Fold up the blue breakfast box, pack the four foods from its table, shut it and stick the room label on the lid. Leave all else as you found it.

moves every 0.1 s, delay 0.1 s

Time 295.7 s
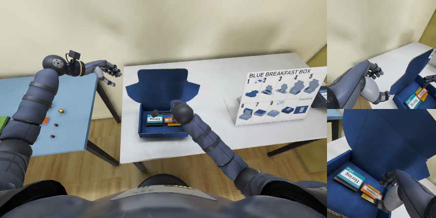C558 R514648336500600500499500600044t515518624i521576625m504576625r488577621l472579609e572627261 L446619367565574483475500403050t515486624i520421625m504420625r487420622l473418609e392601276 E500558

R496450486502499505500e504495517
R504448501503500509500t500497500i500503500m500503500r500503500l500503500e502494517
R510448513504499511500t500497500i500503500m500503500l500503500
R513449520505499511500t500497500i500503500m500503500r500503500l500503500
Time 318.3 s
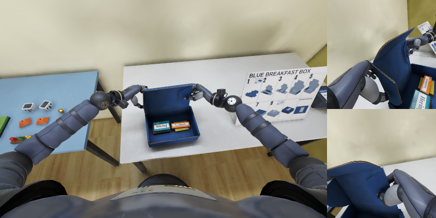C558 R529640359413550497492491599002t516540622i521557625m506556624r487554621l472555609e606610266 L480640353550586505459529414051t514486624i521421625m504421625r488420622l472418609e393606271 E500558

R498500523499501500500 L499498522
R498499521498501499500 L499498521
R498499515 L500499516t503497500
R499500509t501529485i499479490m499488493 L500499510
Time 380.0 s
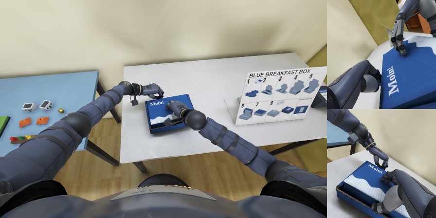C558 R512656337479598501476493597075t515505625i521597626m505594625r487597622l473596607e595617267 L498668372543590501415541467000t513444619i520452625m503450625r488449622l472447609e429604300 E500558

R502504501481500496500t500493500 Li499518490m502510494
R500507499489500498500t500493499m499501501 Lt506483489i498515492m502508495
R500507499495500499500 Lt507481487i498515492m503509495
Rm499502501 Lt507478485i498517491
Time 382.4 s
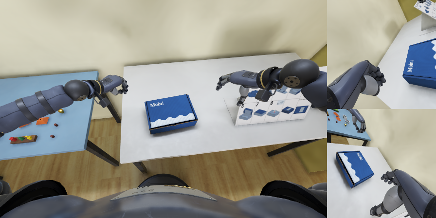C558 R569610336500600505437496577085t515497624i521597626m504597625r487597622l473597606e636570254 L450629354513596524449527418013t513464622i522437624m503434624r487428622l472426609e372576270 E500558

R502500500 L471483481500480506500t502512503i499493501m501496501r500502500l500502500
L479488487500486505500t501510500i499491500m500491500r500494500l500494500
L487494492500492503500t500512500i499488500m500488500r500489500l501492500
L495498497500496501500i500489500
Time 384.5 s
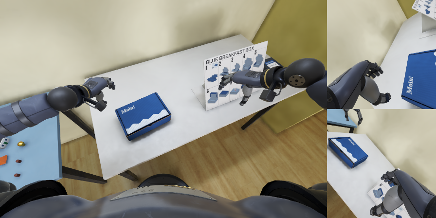C558 R570610336500600505437496577085t515497624i521597626m504597625r487597622l473597606e637569250 L440624347501597526468525409060t515491624i521416625m504416625r487415622l473414610e370573266 E500558

L501500500 B500500427
R501499499 B500500424
B500500421
B500500419
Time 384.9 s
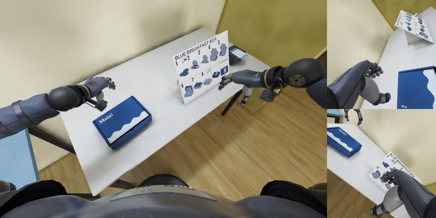C558 R570610335500600505437496577085t515497624i521597626m504597625r487597622l473597606e637569249 L440624347501597526468525409060t515491624i521416625m504416625r487415622l473414610e370573267 E500558

R500500500 B500500418
L500499500500501500500 B500500417
B500500417
B500500417
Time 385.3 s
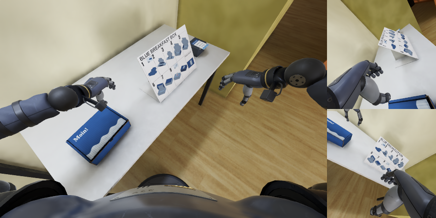C558 R570610336500600505437496577085t515497624i521597626m504597625r487597622l473597606e637569249 L440623348501597526467525409060t515491624i521416625m504416625r487415622l473414610e370573267 E500558

B500500417
B500500418
B500500420
B500500422
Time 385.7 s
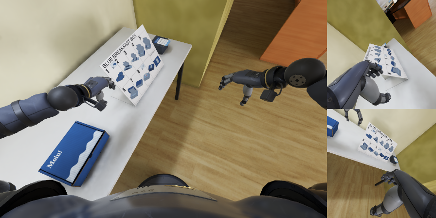C558 R570610336500600505437496577085t515497624i521597626m504597625r487597622l473597606e637569249 L440623348501597526467525409060t515491624i521416625m504416625r487415622l473414610e370573267 E500558

B500500425
B500500428
B500500431
B500500435
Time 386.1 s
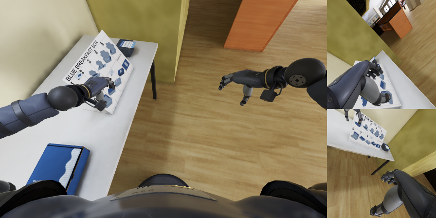C558 R570610336500600505437496577085t515497624i521597626m504597625r487597622l473597606e637569250 L440623348501597526467525409060t515491624i521416625m504416625r487415622l473414610e370573266 E500558

L499500499 B500500440
B500500444
R499500500 B500500449
B500500454
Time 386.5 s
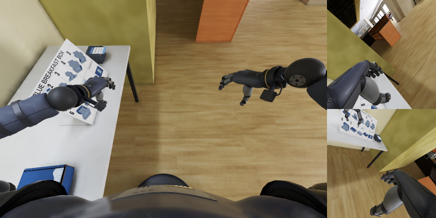C558 R570610336500600505437496577085t515497624i521597626m504597625r487597622l473597606e636569251 L440623347501597526467525409060t515491624i521416625m504416625r487415622l473414610e369573265 E500558

B500500460
B500500466
L499500500500499500500 B500500472
B500500478
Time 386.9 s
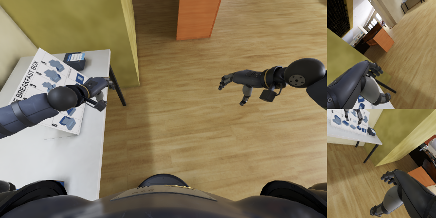C558 R570610336500600505437496577085t515497624i521597626m504597625r487597622l473597606e636569254 L440623347501597526468525409060t515491624i521416625m504416625r487415622l473414610e369573263 E500558

R499500500 B500500484
R498500501 L499500499 B500500490
hold
B505500500
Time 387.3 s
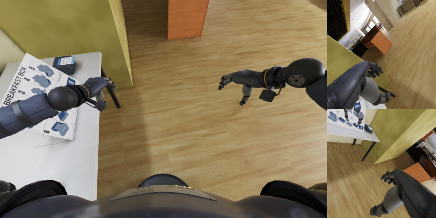C558 R569610336500600505437496577085t515497624i521597626m504597625r487597622l473597606e635570254 L440624347501597526468525409060t515491624i521416625m504416625r487415622l473414610e368573262 E500558

B513500501
B521500501
B529500500
B537500500
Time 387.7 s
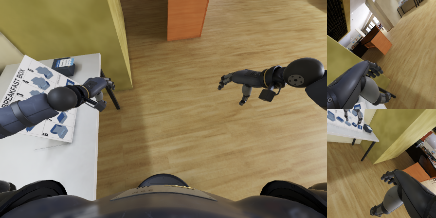C558 R569610336500600506437496577085t515497624i521597626m504597625r487597622l473597606e636570257 L440623348501596526468525409060t515491624i521416625m504416625r487415622l473414610e369573265 E500558

B544500500
R500500501 B551500500
B556500500
B560500500
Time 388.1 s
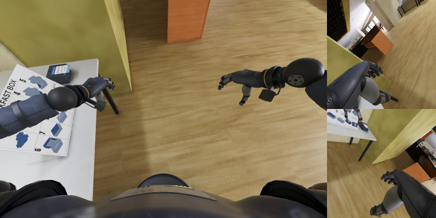C558 R569609336500600506437496577085t515497624i521597626m504597625r487597622l473597606e636570258 L440623348501596526468525409060t515491624i521416625m504416625r487415622l473414610e369573266 E500558

B564500500
B567500500
B569500499
B569500499
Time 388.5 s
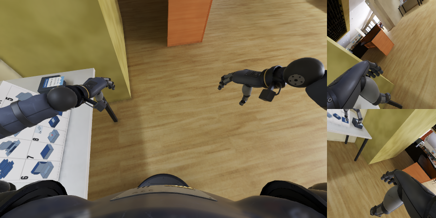C558 R569610336500600505437496577085t515497624i521597626m504597625r487597622l473597606e636570258 L440623347501597526468525409060t515491624i521416625m504416625r487415622l473414610e369573266 E500558

B568500500
B567500500
B565500500
B561500500
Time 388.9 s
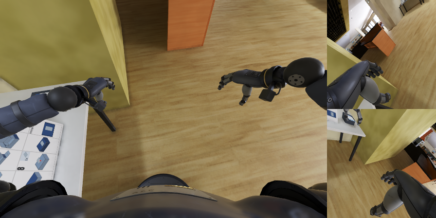C558 R569610336500600505437496577085t515497624i521597626m504597625r487597622l473597606e636570258 L440624347501597526468525409060t515491624i521416625m504416625r487415622l473414610e369573266 E500558

B556500500
B551500500
B545500500
B538500499
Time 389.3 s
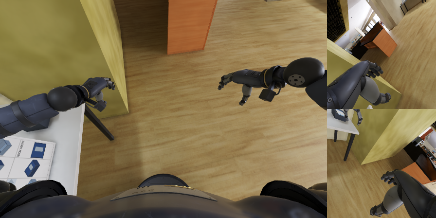C558 R569610336500600505437496577085t515497624i521597626m504597625r487597622l473597606e636570256 L440624347501597526468525408060t515491624i521416625m504416625r487415622l473414610e369573264 E500558

B531500499
B523500500
B514500500
B506500500
